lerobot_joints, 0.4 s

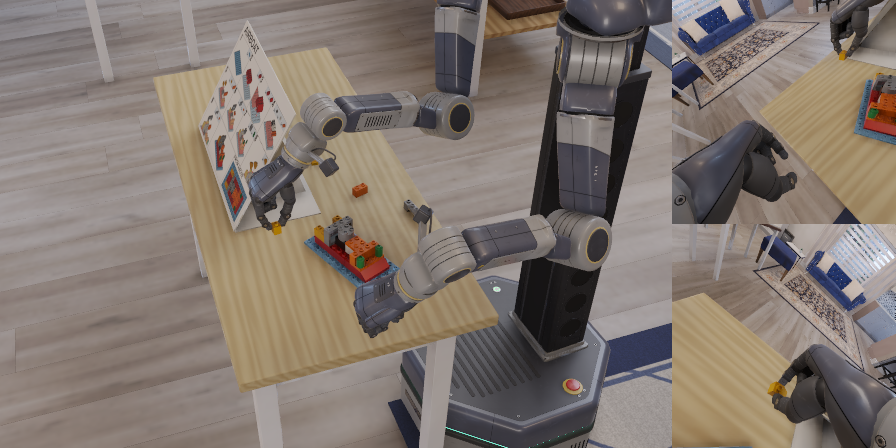R joints -48 34 36 78 -28 -69 11, 571 -45 104, 1 0 -100, 100 0 1, 4, tips 15 32 124, 16 57 125, 7 45 63, -10 42 56, -22 42 51. L joints 56 30 -41 85 49 -89 -24, 479 270 112, -22 -19 -96, -92 37 13, 11, tips 15 -28 124, 15 -65 125, 6 -43 74, -10 -40 66, -22 -40 59. Torso joints 569. Base. Camera 861 1092 1111, -26 -71 -66, -93 36 -2
{"right_j1.pos": -47.8, "right_j2.pos": 33.7, "right_j3.pos": 35.9, "right_j4.pos": 78.0, "right_j5.pos": -27.9, "right_j6.pos": -68.8, "right_j7.pos": 11.1, "right_grip.pos": 4, "right_thumb_x.pos": 15.2, "right_thumb_y.pos": 32.4, "right_thumb_z.pos": 123.8, "right_index_x.pos": 15.9, "right_index_y.pos": 57.3, "right_index_z.pos": 125.0, "right_middle_x.pos": 6.8, "right_middle_y.pos": 45.1, "right_middle_z.pos": 62.8, "right_ring_x.pos": -10.3, "right_ring_y.pos": 42.0, "right_ring_z.pos": 56.4, "right_little_x.pos": -21.9, "right_little_y.pos": 41.6, "right_little_z.pos": 51.3, "left_j1.pos": 56.0, "left_j2.pos": 30.4, "left_j3.pos": -41.2, "left_j4.pos": 84.8, "left_j5.pos": 48.5, "left_j6.pos": -88.8, "left_j7.pos": -24.4, "left_grip.pos": 11, "left_thumb_x.pos": 15.2, "left_thumb_y.pos": -28.1, "left_thumb_z.pos": 124.0, "left_index_x.pos": 15.0, "left_index_y.pos": -65.2, "left_index_z.pos": 124.9, "left_middle_x.pos": 6.5, "left_middle_y.pos": -43.1, "left_middle_z.pos": 73.8, "left_ring_x.pos": -10.1, "left_ring_y.pos": -40.3, "left_ring_z.pos": 66.1, "left_little_x.pos": -21.7, "left_little_y.pos": -39.5, "left_little_z.pos": 59.4, "t1.pos": 569.1, "forward.pos": 0.0, "left.pos": 0.0, "turn_left.pos": 0.0}

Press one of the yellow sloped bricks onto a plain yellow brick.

{"right_j1.pos": -53.1, "right_j2.pos": 17.4, "right_j3.pos": 35.2, "right_j4.pos": 97.6, "right_j5.pos": -11.0, "right_j6.pos": -74.8, "right_j7.pos": -1.7, "right_grip.pos": 0, "right_thumb_x.pos": 17.0, "right_thumb_y.pos": 49.4, "right_thumb_z.pos": 118.4, "right_index_x.pos": 18.8, "right_index_y.pos": 41.0, "right_index_z.pos": 118.6, "right_middle_x.pos": 6.8, "right_middle_y.pos": 45.1, "right_middle_z.pos": 62.7, "right_ring_x.pos": -10.5, "right_ring_y.pos": 42.2, "right_ring_z.pos": 56.3, "right_little_x.pos": -21.5, "right_little_y.pos": 41.6, "right_little_z.pos": 51.1, "left_j1.pos": 56.0, "left_j2.pos": 30.5, "left_j3.pos": -41.2, "left_j4.pos": 84.7, "left_j5.pos": 48.5, "left_j6.pos": -88.7, "left_j7.pos": -24.4, "left_grip.pos": 12, "left_thumb_x.pos": 15.1, "left_thumb_y.pos": -28.0, "left_thumb_z.pos": 124.0, "left_index_x.pos": 15.0, "left_index_y.pos": -64.0, "left_index_z.pos": 124.8, "left_middle_x.pos": 6.1, "left_middle_y.pos": -43.3, "left_middle_z.pos": 73.5, "left_ring_x.pos": -10.1, "left_ring_y.pos": -40.4, "left_ring_z.pos": 65.6, "left_little_x.pos": -21.5, "left_little_y.pos": -39.5, "left_little_z.pos": 59.4, "t1.pos": 569.2, "forward.pos": -0.1, "left.pos": -0.2, "turn_left.pos": 0.0}
